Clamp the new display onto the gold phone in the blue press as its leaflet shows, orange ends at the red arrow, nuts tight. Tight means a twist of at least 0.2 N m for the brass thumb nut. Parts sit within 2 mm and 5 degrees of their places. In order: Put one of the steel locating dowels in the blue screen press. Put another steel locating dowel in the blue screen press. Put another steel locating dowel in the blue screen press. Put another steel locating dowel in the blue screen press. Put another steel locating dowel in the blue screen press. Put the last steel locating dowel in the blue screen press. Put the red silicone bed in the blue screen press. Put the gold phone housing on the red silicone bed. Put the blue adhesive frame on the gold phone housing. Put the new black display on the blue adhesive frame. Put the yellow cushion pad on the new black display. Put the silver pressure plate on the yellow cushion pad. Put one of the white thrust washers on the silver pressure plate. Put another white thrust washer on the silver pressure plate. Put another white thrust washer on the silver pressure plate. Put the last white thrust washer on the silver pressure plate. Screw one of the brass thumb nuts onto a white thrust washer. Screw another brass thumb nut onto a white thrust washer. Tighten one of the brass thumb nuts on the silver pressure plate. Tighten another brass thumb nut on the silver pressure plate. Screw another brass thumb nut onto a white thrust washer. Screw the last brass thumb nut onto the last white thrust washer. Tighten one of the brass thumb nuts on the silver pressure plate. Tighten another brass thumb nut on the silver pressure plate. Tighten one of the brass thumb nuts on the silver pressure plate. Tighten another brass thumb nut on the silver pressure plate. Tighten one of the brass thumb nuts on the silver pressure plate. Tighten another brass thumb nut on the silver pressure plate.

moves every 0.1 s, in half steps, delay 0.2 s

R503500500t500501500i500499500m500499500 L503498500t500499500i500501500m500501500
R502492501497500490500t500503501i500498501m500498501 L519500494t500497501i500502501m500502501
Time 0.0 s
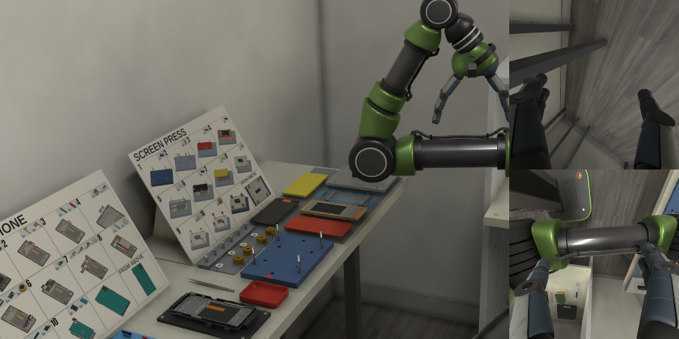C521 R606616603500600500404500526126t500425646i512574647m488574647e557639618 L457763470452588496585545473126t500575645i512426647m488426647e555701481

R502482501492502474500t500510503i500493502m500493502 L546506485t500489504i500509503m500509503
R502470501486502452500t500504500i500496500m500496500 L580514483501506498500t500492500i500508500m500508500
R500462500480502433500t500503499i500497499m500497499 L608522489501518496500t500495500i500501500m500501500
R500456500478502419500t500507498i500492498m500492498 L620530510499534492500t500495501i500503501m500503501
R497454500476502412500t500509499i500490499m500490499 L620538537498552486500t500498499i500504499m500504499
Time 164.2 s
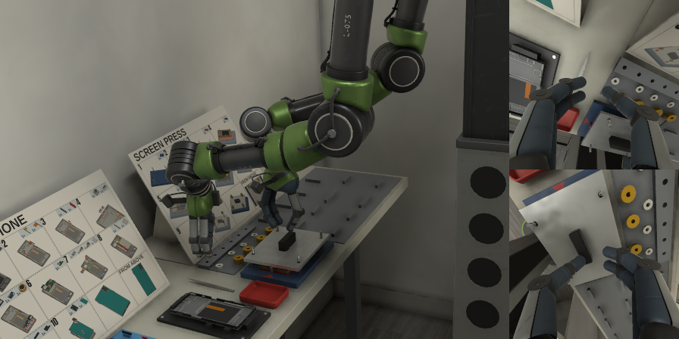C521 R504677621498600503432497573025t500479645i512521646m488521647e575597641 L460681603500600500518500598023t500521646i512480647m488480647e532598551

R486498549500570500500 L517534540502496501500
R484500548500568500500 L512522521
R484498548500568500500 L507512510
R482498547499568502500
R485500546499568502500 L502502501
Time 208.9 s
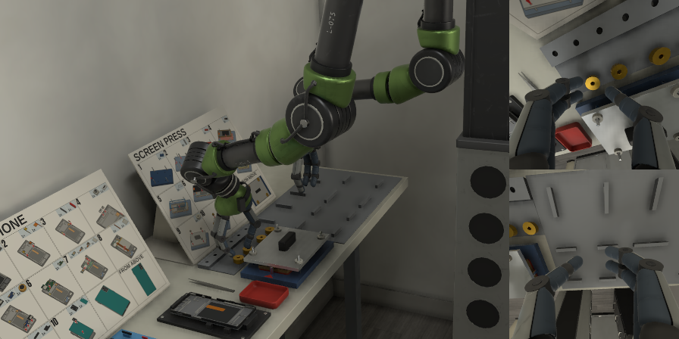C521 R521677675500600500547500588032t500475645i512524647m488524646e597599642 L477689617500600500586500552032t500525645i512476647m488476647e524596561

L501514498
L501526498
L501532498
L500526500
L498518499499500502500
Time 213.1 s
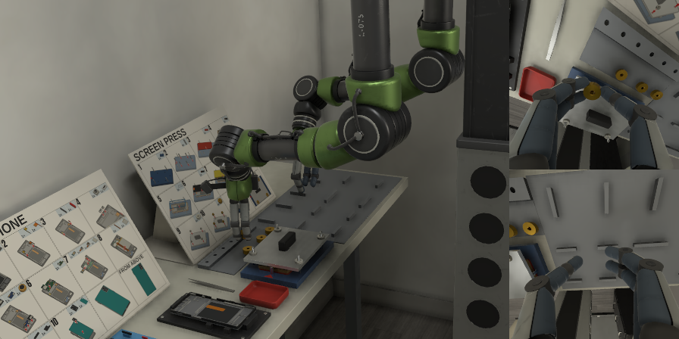C521 R521677675500600500547500588032t500475645i512524647m488524646e597599643 L482677612501600500502500600017t500517645i512484647m488482647e548598542

L510502490500448500500
L510504490500450500500
L510504490500450503500
L510508490500452503500
L510510493500462500500
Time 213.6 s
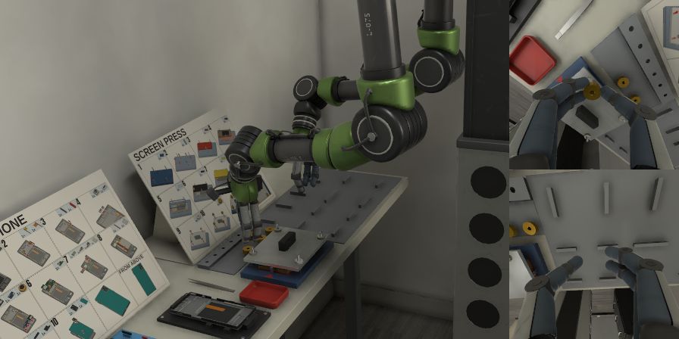C521 R521677675500600500547500588032t500475645i512524647m488524646e597599643 L484678610501600500469500595017t500517645i512484647m488482647e551598539

L506512495500472500500
L505510496500482500500
L504508495
L502502497500494500500
hold
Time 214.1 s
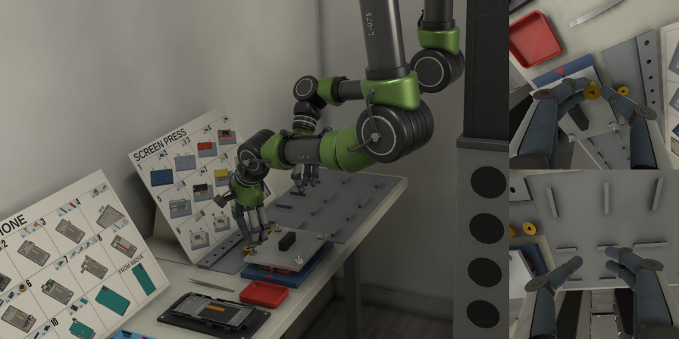C521 R521677675500600500547500588032t500475645i512524647m488524646e597599643 L485680608500600500444500583017t500517645i512484647m488482647e553597536

hold
hold
L503500500
hold
hold
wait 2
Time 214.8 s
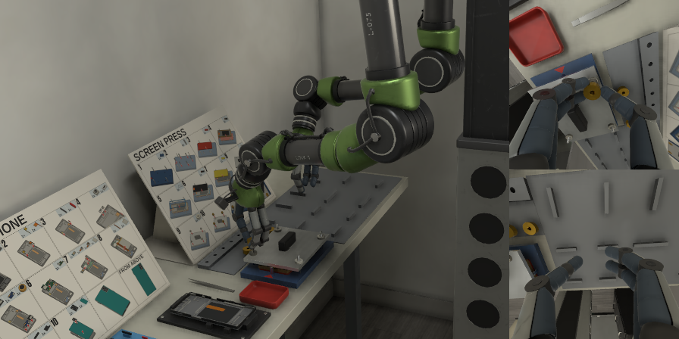C521 R521677675500600500547500588032t500475645i512524647m488524646e597599643 L485680608500600500442500582017t500517645i512484647m488482647e553597536

L498500499
L498502499
L498504499
L501504498
L501504498
L503504500
L503504500
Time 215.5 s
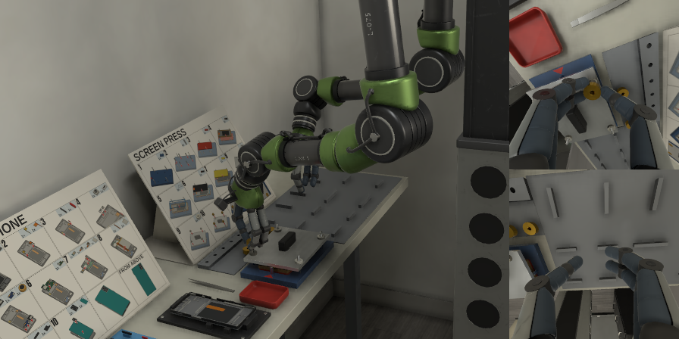C521 R521677675500600500547500588032t500475645i512524647m488524646e597599643 L485681608501600500442500582017t500517645i512484647m488482647e552597536

L501506498
L501506498
L501506498t500492498
L503504500
L503504500
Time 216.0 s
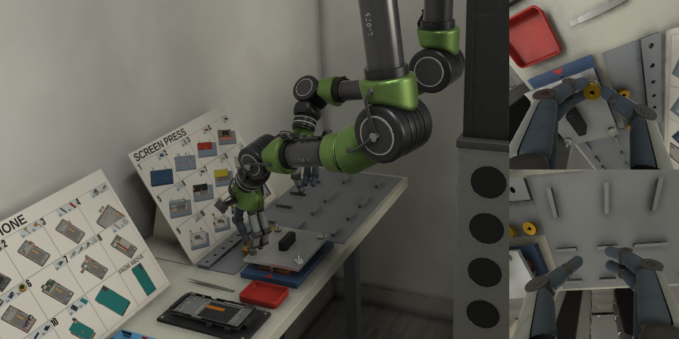C521 R521677675500600500547500588032t500475645i512524647m488524646e597599643 L485683608500600500442500582017t500517645i512484647m488482647e552597536

L503504500
hold
hold
R486504485500492500500
R470510470500482500500
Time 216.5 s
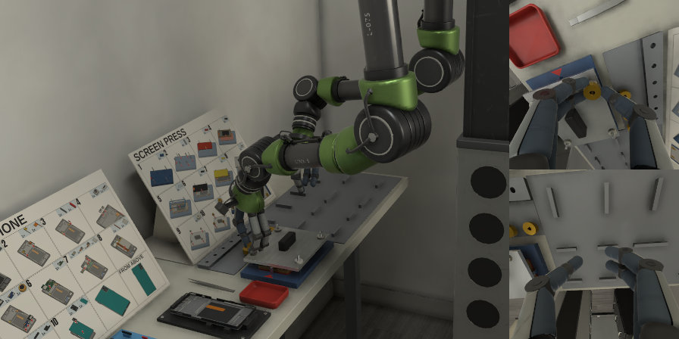C521 R521677675500600500547500588032t500475645i512524647m488524646e597599643 L485684608500600500442500582017t500517645i512484647m488482647e552597537

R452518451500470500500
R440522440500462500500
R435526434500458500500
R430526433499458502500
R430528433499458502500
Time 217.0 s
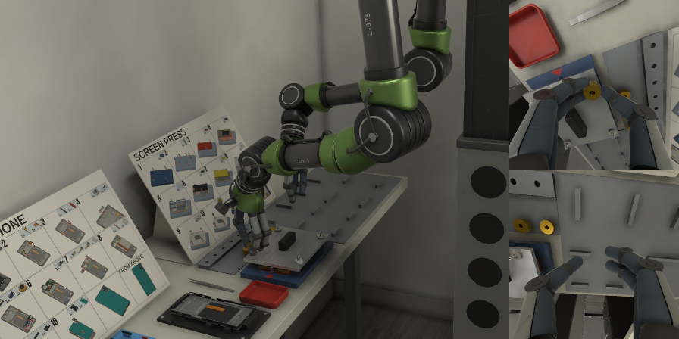C521 R512681666501600500531500595032t500475645i512524647m488524646e592599646 L485684608500600500442500582017t500517645i512484647m488482647e552597537

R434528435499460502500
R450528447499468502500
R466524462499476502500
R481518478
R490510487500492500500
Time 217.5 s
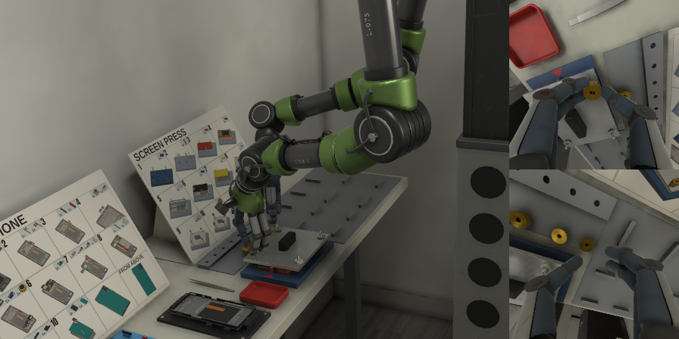C521 R498687654500600500502500600032t500475645i512524647m488524646e576597650 L485684608500600500442500582017t500517645i512484647m488482647e552597537

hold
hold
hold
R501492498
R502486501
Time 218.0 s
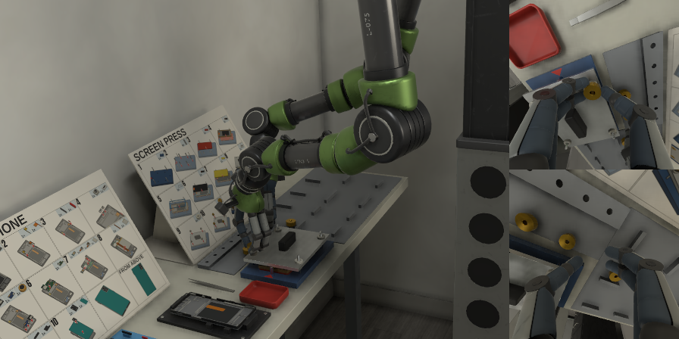C521 R496689651500600500497500600032t500475645i512524647m488524646e571595650 L485684608500600500442500582017t500517645i512484647m488482647e552597537

R504484501500492500500
R508488503500482500500
R512496507500470500500
R514500508499462502500
R516502509500458500500
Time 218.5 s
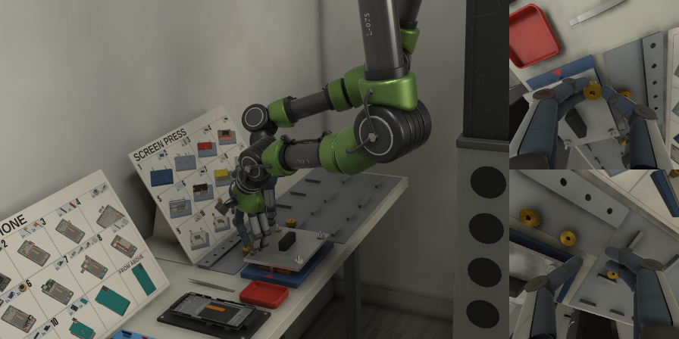C521 R497687652500600500489500599032t500475645i512524647m488524646e571596650 L485684608500600500442500582017t500517646i512484647m488482646e552597537

R514504508500458500500
R514504508500458500500
R514506508500460500500
R514508505500468500500
R509506504500478500500
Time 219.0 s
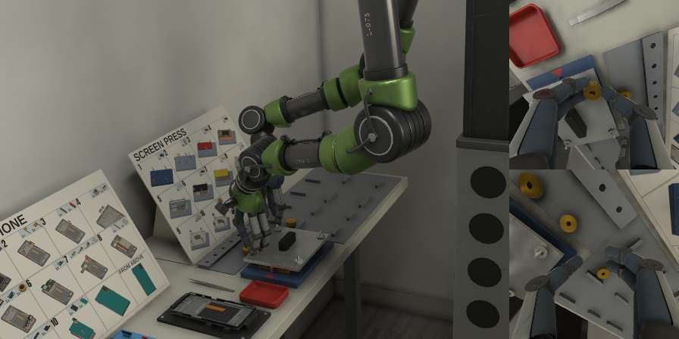C521 R500688654500600500459500591032t500475645i512524647m488524646e568595651 L485684608500600500442500582017t500517645i512484647m488482646e552597537

R508506503500486500500
R504502501500492500500
R504502501
R503500500500496500500
R503500500500498500500
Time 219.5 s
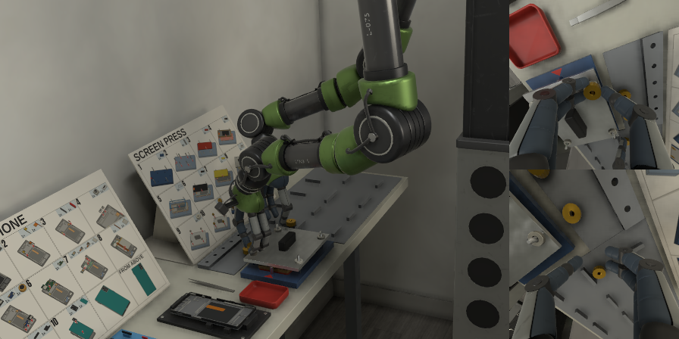C521 R501689655500600500449500586032t500475645i512524647m488524646e567594651 L485684608500600500442500582017t500517646i512484647m488482646e552597537

hold
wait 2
R501492498
R503484500500502500500
R508484503500508500500
R511488508500518500500
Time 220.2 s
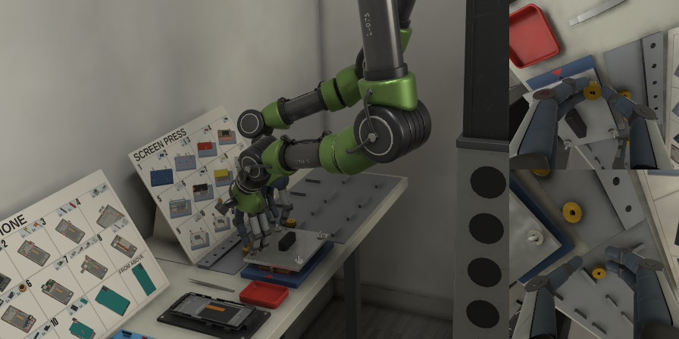C521 R501689655500600499448500585032t500475645i512524647m488524646e567594651 L485684608500600500442500582017t500517645i512484647m488482646e552597537

R518494513500530500500
R524498515500538500500
R527502518500542500500
R528504519500542500500
R526506519500542500500
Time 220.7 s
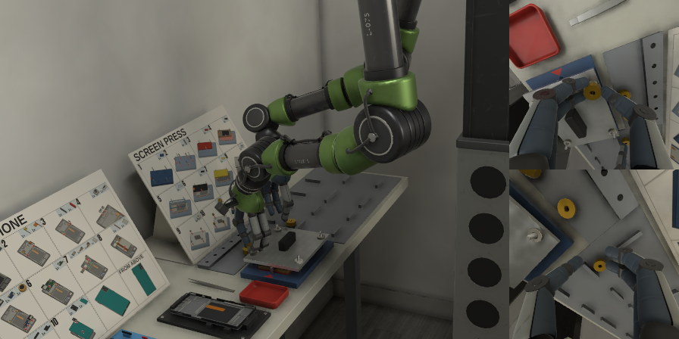C521 R504687657500600500464500593032t500475645i512524647m488524646e574596651 L485684608500600500442500582017t500517646i512484647m488482646e552597537

R525506516500540500500
R519506514502532501500
R516506509502522501500
R508506506502514501500
R506504502500508500500
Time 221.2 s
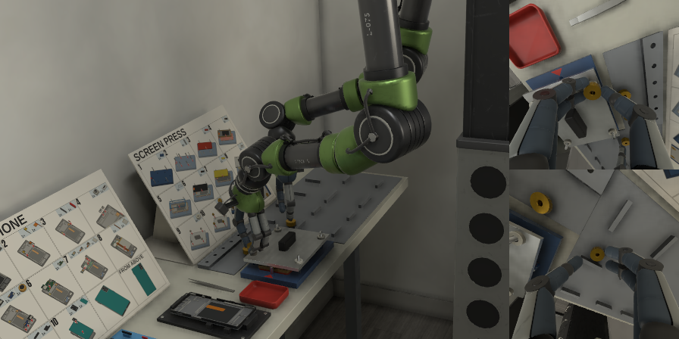C521 R509688660500600500492500600032t500475645i512524647m488524646e581598649 L485684608500600500442500582017t500517646i512484647m488482646e552597537

R504502501500506500500
hold
hold
hold
R500512500
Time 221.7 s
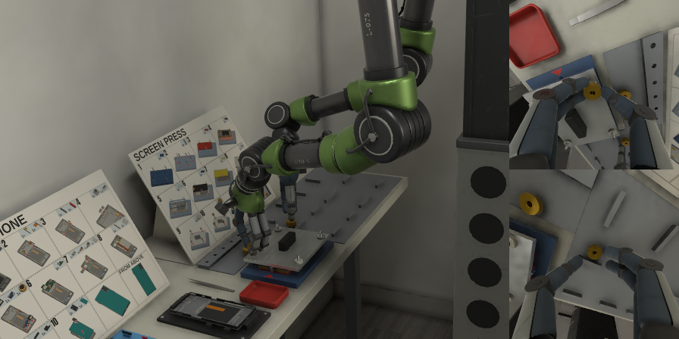C521 R510689661500600500498500600032t500475645i512524647m488524646e582598649 L485684608500600500442500582017t500517646i512484647m488482646e552597537

R500526500
R500530500
R501526498 Li500507497m500507498
R501518498
R501512498
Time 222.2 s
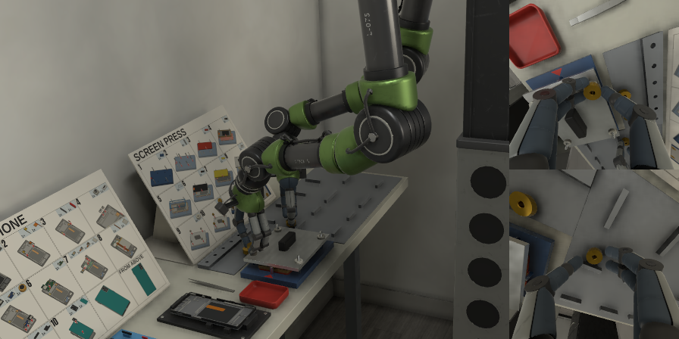C521 R510693661500600500498500600032t500475645i512524647m488524646e580598650 L485684608500600500442500582017t500517646i512484647m488482646e552597537

hold
hold
R503502500
Rt500504500i500496500m500496500
Rt500511500i500489500m500489500
Rt500503499i500497499m500498499
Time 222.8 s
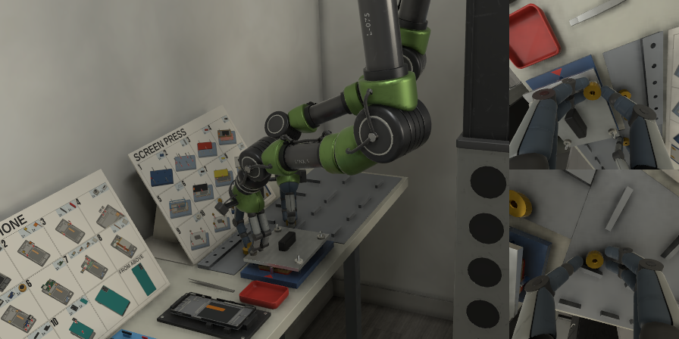C521 R509695661500600500498500600032t500475645i512524647m488524646e579597651 L485684608500600500442500582017t500517646i512484646m488482647e552597537

Rt500506498i500494498m500495498
R501498498t500508497i500493498m500494498
hold
hold
Rt500506498i500494498
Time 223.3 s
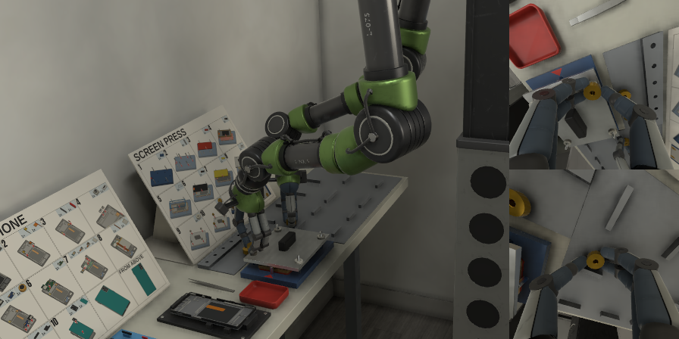C521 R510696661500600500498500600017t500483644i512517646m488517646e579597651 L485684608500600500442500582017t500517646i512484646m488482647e552597537

hold
hold
R503492500
R503480500 Lt500491496
R504458495500498500500
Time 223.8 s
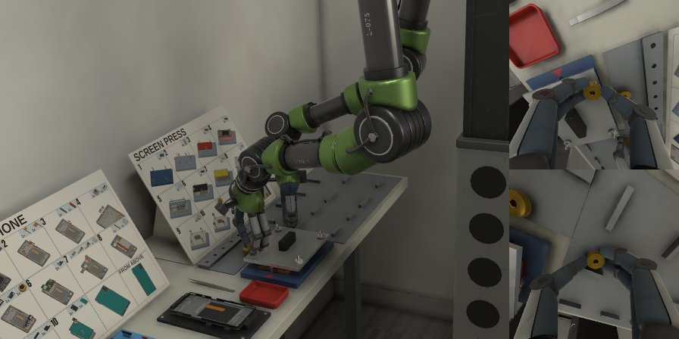C521 R510696661500600500498500600017t500483644i512517646m488517646e579597651 L485684608500600500442500582017t500517646i512484646m488482647e552597537

R504436491500494500500
R513422472500482500500
R522418454500470500500
R528436439500462500500
R532456431500456500500
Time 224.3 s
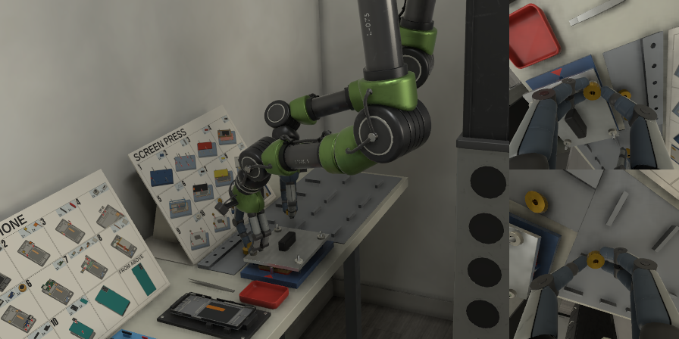C521 R510686659500600500494500600017t500483644i512517646m488517646e584598648 L485684608501600500442500582017t500517645i512484646m488482647e552597537

R531476428498454499500
R531488428498454499500
R530494427498456499500
R531498428500456500500
R534500428500456500500
